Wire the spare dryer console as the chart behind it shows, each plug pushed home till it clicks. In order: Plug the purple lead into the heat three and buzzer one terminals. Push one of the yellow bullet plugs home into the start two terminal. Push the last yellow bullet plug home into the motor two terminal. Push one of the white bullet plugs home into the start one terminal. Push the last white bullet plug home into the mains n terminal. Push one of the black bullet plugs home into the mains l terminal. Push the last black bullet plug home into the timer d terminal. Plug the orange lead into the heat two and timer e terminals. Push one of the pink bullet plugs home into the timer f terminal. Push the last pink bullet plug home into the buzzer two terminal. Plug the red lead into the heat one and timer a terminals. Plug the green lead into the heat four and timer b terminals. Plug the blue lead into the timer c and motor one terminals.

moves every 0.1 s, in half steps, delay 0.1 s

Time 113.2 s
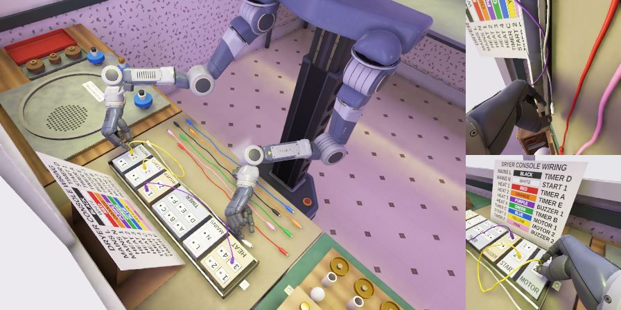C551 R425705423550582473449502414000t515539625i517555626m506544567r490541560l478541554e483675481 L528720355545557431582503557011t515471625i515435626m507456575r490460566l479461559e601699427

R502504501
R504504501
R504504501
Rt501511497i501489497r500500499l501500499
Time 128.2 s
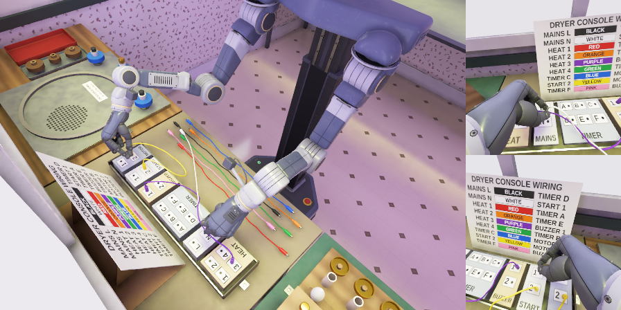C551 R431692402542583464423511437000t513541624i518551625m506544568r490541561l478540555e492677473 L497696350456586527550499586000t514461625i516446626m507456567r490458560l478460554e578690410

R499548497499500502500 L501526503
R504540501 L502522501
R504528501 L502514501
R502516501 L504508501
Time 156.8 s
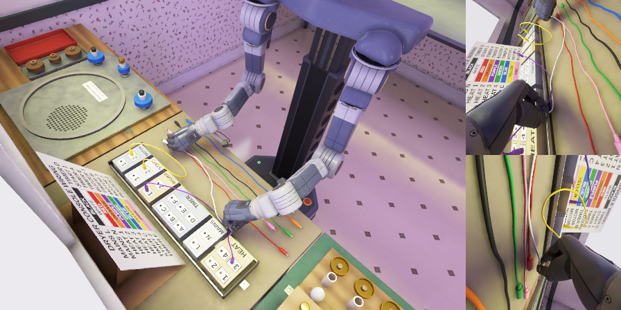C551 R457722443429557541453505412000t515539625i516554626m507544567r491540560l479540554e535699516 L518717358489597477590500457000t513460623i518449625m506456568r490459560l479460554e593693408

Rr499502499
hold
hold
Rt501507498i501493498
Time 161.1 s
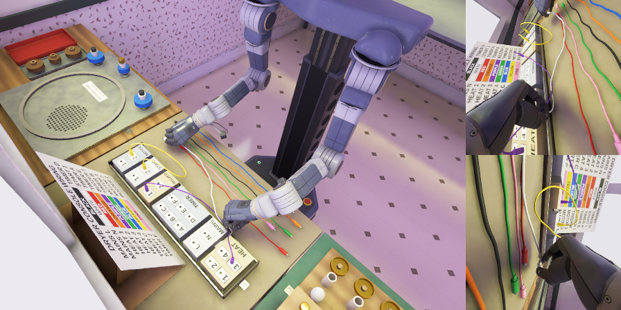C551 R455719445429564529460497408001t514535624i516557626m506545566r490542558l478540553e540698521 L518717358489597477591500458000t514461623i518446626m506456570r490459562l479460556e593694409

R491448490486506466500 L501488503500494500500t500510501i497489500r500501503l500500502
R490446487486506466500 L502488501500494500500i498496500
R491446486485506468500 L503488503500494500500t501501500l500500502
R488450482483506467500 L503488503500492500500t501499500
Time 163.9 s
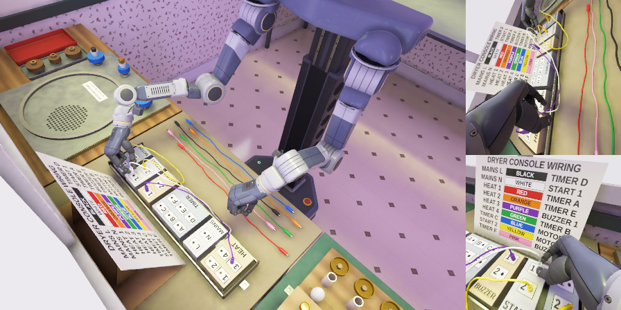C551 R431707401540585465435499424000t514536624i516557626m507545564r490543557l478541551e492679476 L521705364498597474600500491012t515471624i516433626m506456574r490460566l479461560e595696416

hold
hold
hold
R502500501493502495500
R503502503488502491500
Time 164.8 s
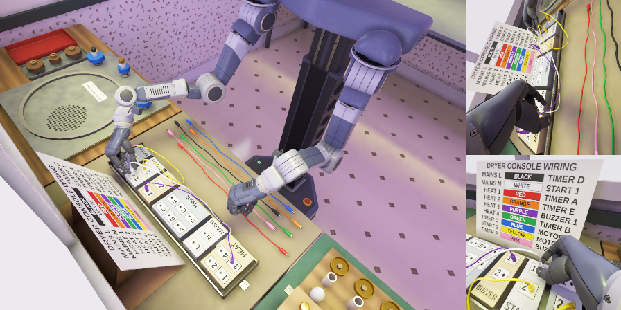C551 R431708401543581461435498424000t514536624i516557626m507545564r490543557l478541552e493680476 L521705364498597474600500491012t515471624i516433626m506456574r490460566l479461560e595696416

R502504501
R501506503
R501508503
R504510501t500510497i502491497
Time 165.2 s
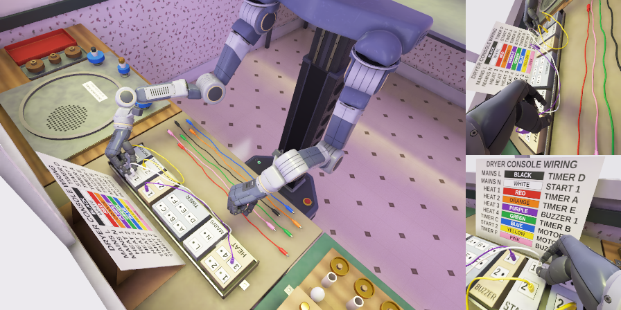C551 R431709401543581461435498424000t515536624i516557626m507545564r490543557l478541552e493680476 L522705364498597474600500491012t515471624i516433626m506456574r490460566l479461560e595696416

R504512501500500500500t500511496i502489496m500500499r500500499
R504514501t500513496i502488496
Rt500514495i502486495
Rt500515495i502485495
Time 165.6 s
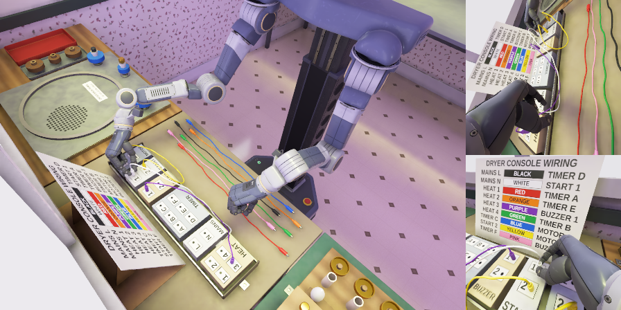C551 R431710401543581460435497424000t515536624i516557626m507545564r490543557l478541552e493680476 L522705364498597474600500491012t515471624i516433626m506456574r490460566l479461560e595696416

Rt500516494i502484494m500500499
Rl500501499
Rt500512496i502488496
R504508501t500504499i501496499l501500500
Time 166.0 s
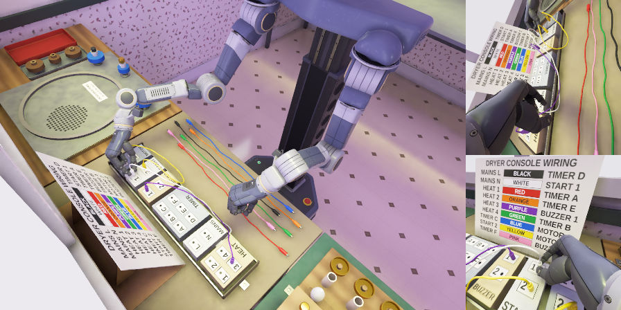C551 R431710401543581460435497424000t515537624i516557626m507545563r490543556l478541551e493680476 L522705364498597474600500491012t515471624i516433626m506456574r490460566l479461560e595696415

R504504501t500499500i500501500m500500501l500499501
R504502501t500497500i500502500
R504500501t500496500i500503500
R504494501t500496500i500504500
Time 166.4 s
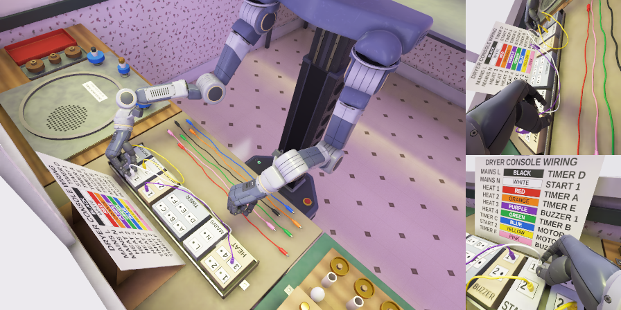C551 R431711401543581460435498424002t515535624i516559626m507545564r490543556l478541551e493680476 L521705364498597474600500491012t515471624i516433626m506456574r490460566l479461560e595696415

R504488501t500496500i499505499m500500503r500500503l501500502
R504482501t500498500i499503499m500499507r500499504l501498505
R504480501m500499504r501497505
R502482501m500500502r500498506l500499502
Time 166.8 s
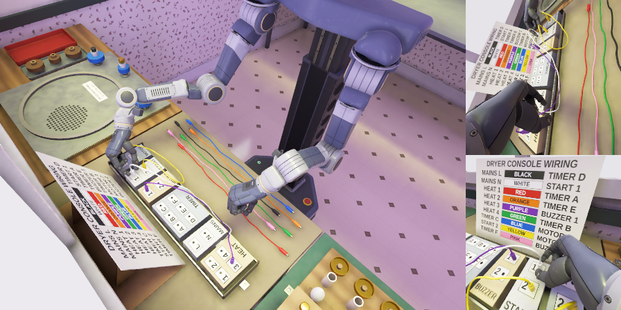C551 R431709401543581461435498424008t515530624i515563625m507544567r490542559l478541553e493680476 L522705364498597474600500491012t515471624i516433626m506456574r490460566l479461560e595696415

R502488501m500499504l500500502
Rr500501503
Rr500500502l501499503
Rm499500502l501500502
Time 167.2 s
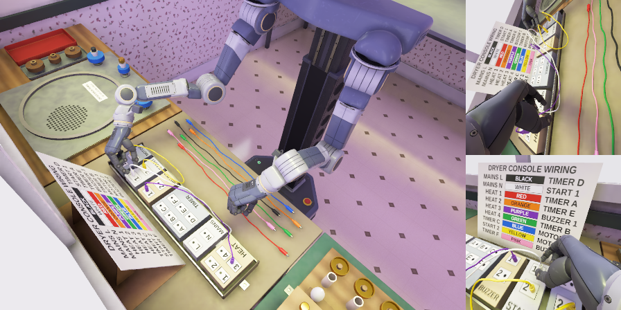C551 R431706401543581461435498424008t515530624i515564625m507543572r490540564l478539557e493680476 L522705364498597474600500491012t515471624i516433626m506456574r490460566l479461560e595696416

R502498501m499501502
Rt500503500i501496500l500500501
R501498498t500504500m500501501l500500501
R501500498i501495500
Rt500503500i500495500
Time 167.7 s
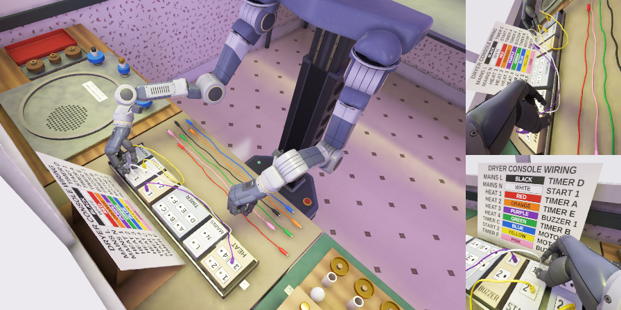C551 R431706401543581461435498424004t515533624i516560625m506544574r490540566l478539559e493680476 L522705364498597474600500491012t515471624i516433626m506456574r490460566l479461560e595696416

R502500501t500503500i500496500
Rt500503500i500495500
Rt499503500i500495500
R502500501t499503500
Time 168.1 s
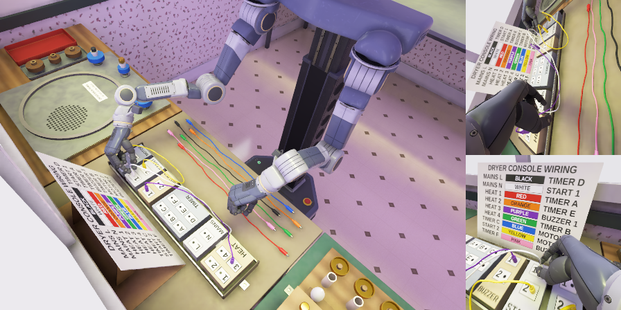C551 R431707400543581461435498424000t515536624i516556626m506544574r490540566l478539560e493680476 L522705364498597474600500491012t515471624i516433626m506456574r490460566l479461560e595696416

Rt500502500i501497499
Rt501506498i501494497m500500498r500500499l500500499
Rt501510496i502490495m500500497r500500497l501500497
Rt501512496i502487496m500500497
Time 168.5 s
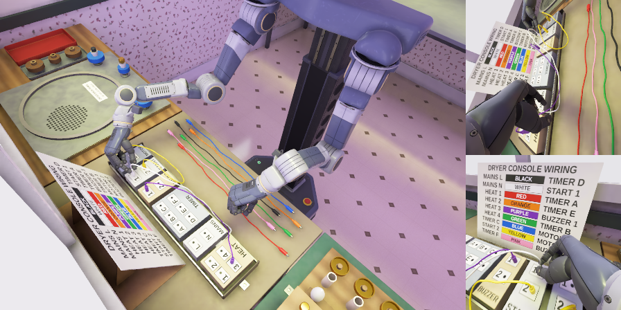C551 R431707400543581461435498424000t516537624i516554625m506544573r490540565l478539559e493680476 L522705364498597474600500491012t515471624i516433626m506456574r490460566l479461560e595696416

Ri502488496m500500497r500500497l501501497
Rm500500497r500500497l501501497
R501500503m500500497
R500502504m500500497r500500497l500500498
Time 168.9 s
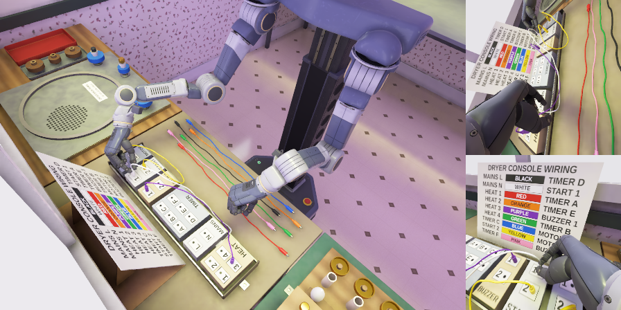C551 R431707400543581461435498424000t516537624i516553625m506544570r490540561l479540555e493680476 L522705364498597474600500491012t515471624i516433626m506456574r490460566l479461560e595696416

R500506506m500500497r500501497l500500498
R500512504
R503518503m500500497r500501498l500501498
R505524504
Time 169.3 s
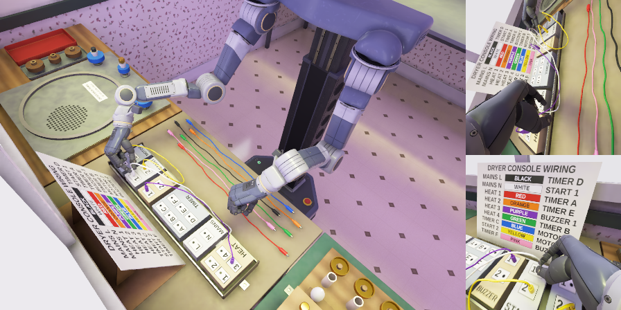C551 R431707401543581460435497424000t516537624i517553625m506544566r490541558l479540553e492680476 L522705365498597474600500491012t515471624i516433626m506456574r490460566l479461560e595696416

R505528504
R505526504m500501498r499501499l500501499
R507526505
Rt499507498i501493498m500501500r500502500
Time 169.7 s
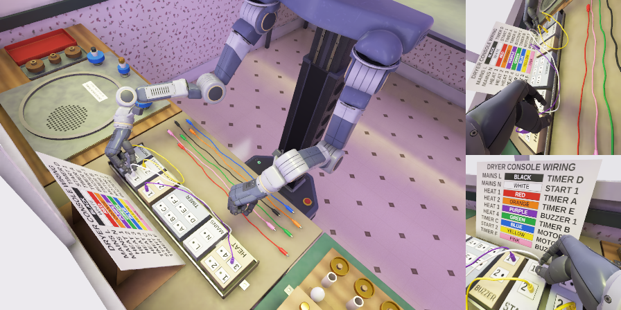C551 R431708401542581459434496425000t517537624i517553625m506545564r490541557l478541552e493680477 L522705364498597474600500491012t515471624i516433626m506456574r490460566l479461560e595696415

Rt498507498m500500502r500501501l501499501
hold
Rm500499502r500499502l501499502
R507520505t498506498i500494498m500499502
R506512502503500499500t498500499i500501499m500499504r500500503
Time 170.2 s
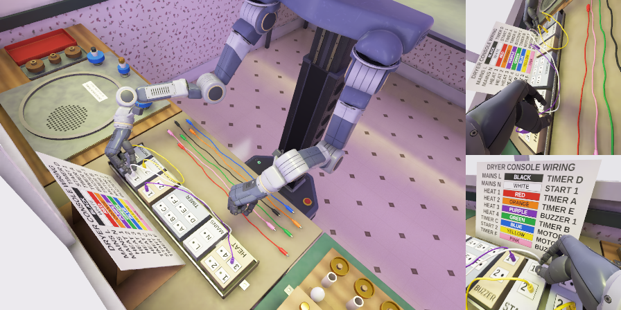C551 R430709401542581459434496425000t518537624i517554626m506545565r490542558l479541553e493680477 L522705364498597474600500491012t515471624i516433626m506456574r490460566l479461560e595696415

R504506501500500500500t498494500i499508500m500499507r500500504l500499505
R501502503t498492500i499511500m500498505r500499503
R502498501t497492501i498511500m500499504r500499503
R502494501m500500502r500500502l500500502
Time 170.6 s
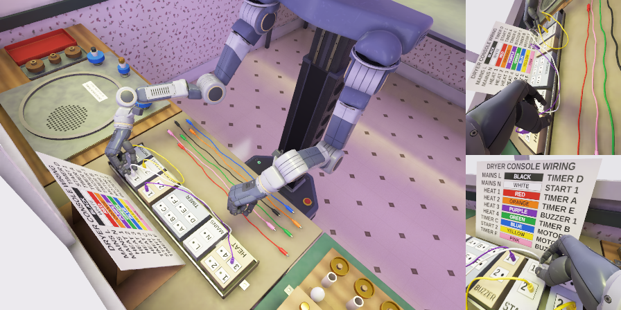C551 R430709401543581459434496425004t516533624i516560626m506543572r490541562l479539557e493681477 L521705364498597474600500491012t515471624i516433626m506456574r490460566l479461560e595696415

R500490504t499499500i499502500r500500502l500500502 L504496501502498501500
R495486507m500501501r500500502 L503496497506496500500
R490474513i500499500 L503492493511492500500
R486460518r500499501 L504490491515488500500
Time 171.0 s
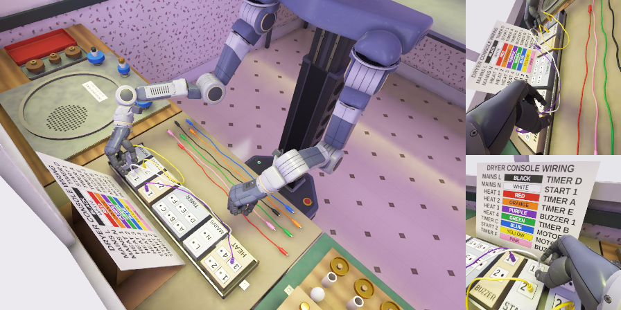C551 R430707402542581459434496425010t514529624i515566625m506543574r490541565l478539559e493680477 L522704364498597476600500492012t515471624i516433626m506456574r490460566l479461560e595696415

R492448520503498503500r500499501 L506486490518486499500
R508442518507492509500 L507484488520484499500
R526444510511488515500 L508484486519484501500
R541448499515484521500 L508486486519486501500
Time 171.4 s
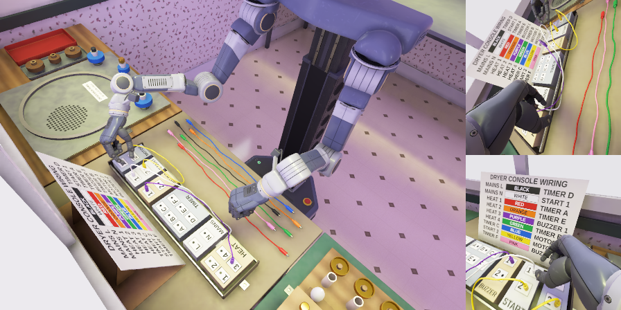C551 R428697406541583462436496423010t515529624i515565625m506543574r490540566l478539560e490679477 L523702362500599490600500503012t515471624i516433626m506456574r490460566l479461560e592694410

R553460491519480523500 L508488486518486503500
R560474485520480525500 L506488485518484503500
R564486480517480526500 L507490483518484503500
R565492477516478526500 L507490483518486503500
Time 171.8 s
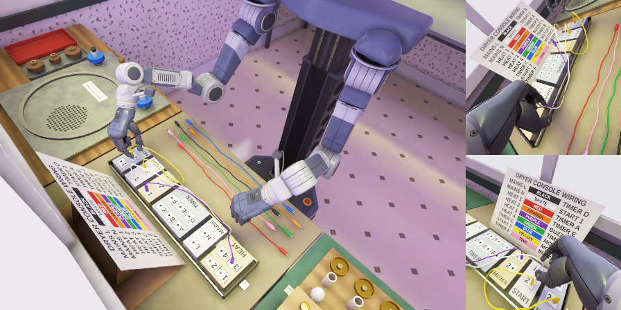C551 R439689405529593479448497415010t515529624i515565625m506543574r490540566l478539560e493679475 L524699359499600504599500515012t515471624i516433626m506456574r490460566l479461560e590692406

R566496475515478527500 L507490483518486503500
R565498477514480529500 L507492481517484505500
R565500477512480529500t500501500i500499500 L506494481517484505500
R565498477512480529500t501505499i501495499m500500499r500500499l501500499 L506496481517486505500
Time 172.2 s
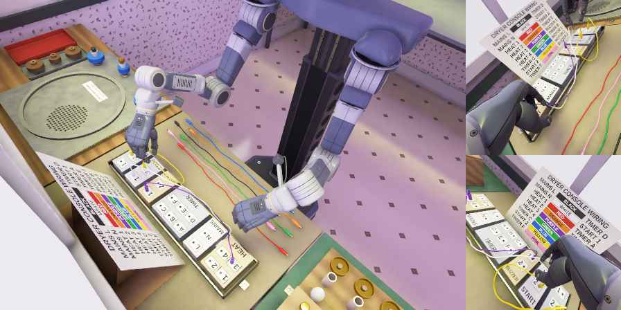C551 R452688400510599494463498407010t515529624i515565625m506543574r490540566l478539560e498682474 L525697355495598518597500526012t515471624i516433626m506456574r490460566l479461560e588690403

R565502479510480530500t500503500i500497500m500501500r499500500l501500500 L505498483517486507500
R565506479508478529500t500502500 L505500483517484507500
R558516478508478529500t501505499i501495499m500500499r500501499l500500499 L506500481517484507500
R549532481507480531500t501500500i500499500m500500501r501500500l500499500 L504500480516486509500
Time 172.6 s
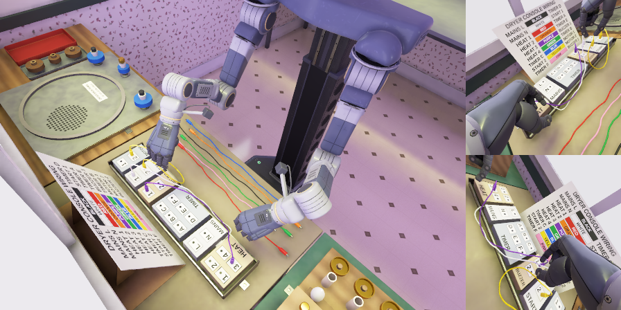C551 R466689394487599501479499402006t515532624i515562625m506544574r490540566l479539559e503685474 L526697351488594531593500537012t515471624i516433626m506456574r490460566l479461560e587689401

R536546486505480530500t501504499i501495499m500500499r500500499l500500499 L503500482516486509500
R518552492503480529500t500499500i500501500m500500501r500500501l500500501 L504502484516484509500
R508548497501484524500t500504499i501496499m500500499r500500499l500500499 L503502488516484509500
R503540499499490513500t499497501i499503501m500500501r500500501l500500501 L504502491516486509500
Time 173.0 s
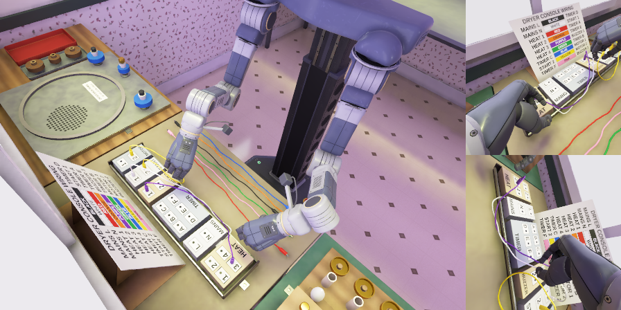C551 R473698391464593502495500400001t516535623i516558625m506544573r490540565l479539559e508689479 L526697347478589541588500548012t515471624i516433626m506456574r490460566l479461560e587688399

R500528500500496506500t500501500i500498500m499500500r500500499l501500500 L503500493512488509500
R499516502t500505499i500495499m500500497r500501498l500501498 L503500497509490506500
R501508503t500499501i500501501m500500501r500500501l501500500 L502500501505494504500
Ri499504501m500500501l500500501
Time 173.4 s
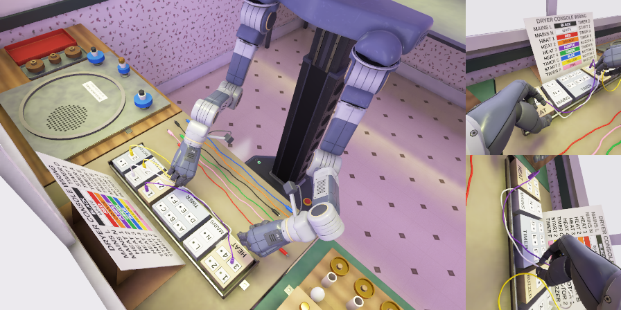C551 R473704390457590501499500400000t516536623i516557625m506544573r490540565l479539559e510691482 L526697345469583547583500556012t515471624i516433626m506456574r490460566l479461560e588688400

Ri499505501r500500502 L499498502500500500500
hold
hold
hold
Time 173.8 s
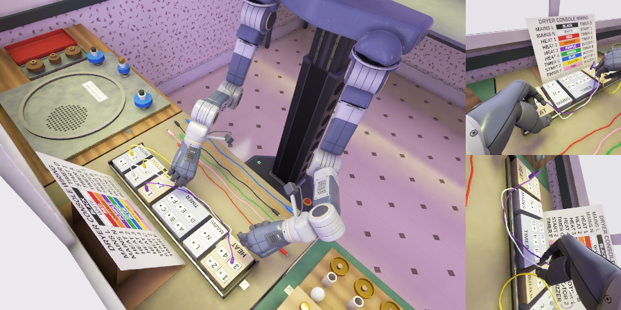C551 R473705390457590501499500400003t515534625i516560625m506544574r490540566l479539560e510692483 L526697345468582547582500557012t515471624i516433626m506456574r490460566l479461560e588688400

hold
hold
hold
L500498504
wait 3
R495510502
R490520503
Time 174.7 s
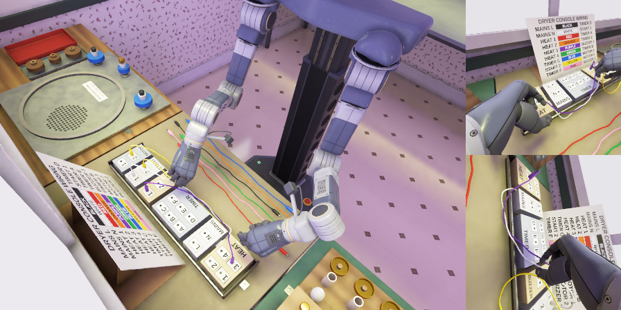C551 R473705390457590500499500400003t515534625i516560625m506544574r490540566l479539560e510692483 L526697345468582547582500557012t515471624i516433626m506456574r490460566l479461560e588689400

R490524504
R490520503
R493516501
R495512502t500506500i501496500
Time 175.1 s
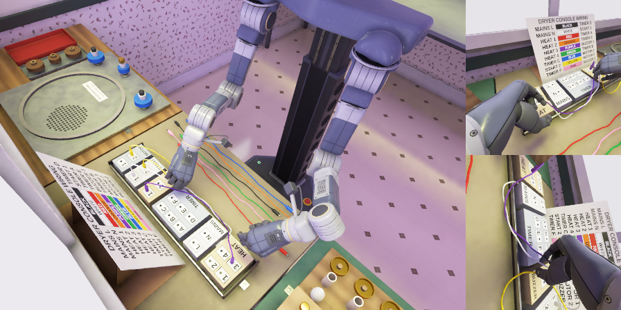C551 R470710390458591501499500400003t515534625i516560625m506544574r490540566l479539560e511692484 L526697345468582547582500557012t515471624i516433626m506456574r490460566l479461560e588689400

R497508503
R497504501t500506500i501495500
R499502502t500506500i500495500
Rt500506500i500496500
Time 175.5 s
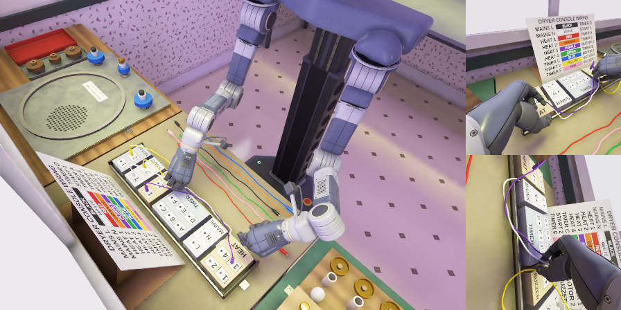C551 R469712390458591501499500400000t515540625i517556625m506544574r490540566l479539560e511692484 L526697345468582547582500557012t515471624i516433626m506456574r490460566l479461560e588689400

Rt499506500i500495500
Rt500506499i501494499
R501498503
R501496503
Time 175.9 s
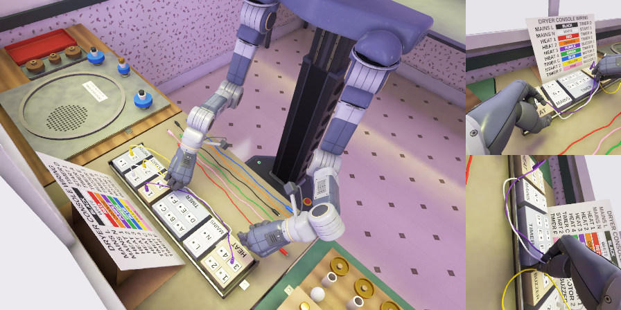C551 R470712390457591501499500400000t515543626i516554626m506544574r490540566l479539560e511692485 L526697345468582547582500557012t515471624i516433626m506456574r490460566l479461560e588689400

R504490501t501510497i501492497m500500499r500500499l500500499
R507486499498500499500t501515496i502489496m500500497r500500497l500500497
R509482499500502496500t501517495i502486495l501500497
R511476500499504491500m500500497r500500497
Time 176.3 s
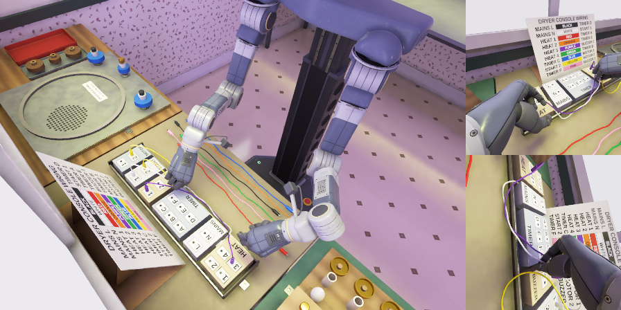C551 R471710390458591500499500400000t515544625i516553626m506544572r490540564l478539558e511692484 L526697345468582547582500557012t515471624i516433626m506456574r490460566l479461560e588689400

R519464495500508485500m500500497r500500497l501501498
R528456490499510480500m500500497l501500498
R532458485499510480500m500500497r500500497l500500498
R533466483499510482500m500500497r500500497l500500498
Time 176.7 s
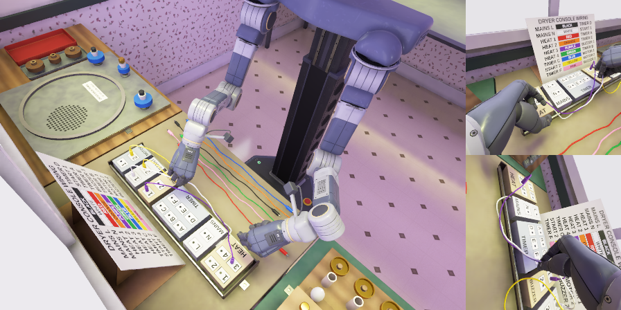C551 R476702388470595502493500400000t514544625i516553626m506545570r490540561l479540555e509690479 L526697345468582547582500557012t515471624i516433626m506456574r490460566l479461560e588689400

R525476486500508485500t502516495m500500497l500500498
R516486493498506488500r500501497l500501498
R508492497m501500497l500501498
hold
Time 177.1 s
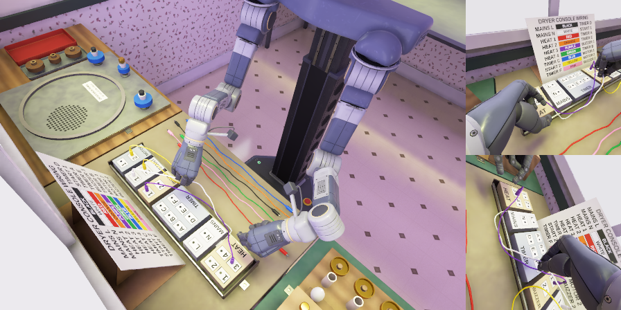C551 R480698385480598503487500401000t514544625i516553626m506545567r491541558l479540553e508687474 L526697345468582547582500557012t515471624i516433626m506456574r490460566l479461560e588689400

Rm500500497r499501499l500501499
Rm500500497r499501499l500501499
hold
Rr500501499
Rm500499498
Rr500501499
hold
R507498499500500500500
R511496494499502497500
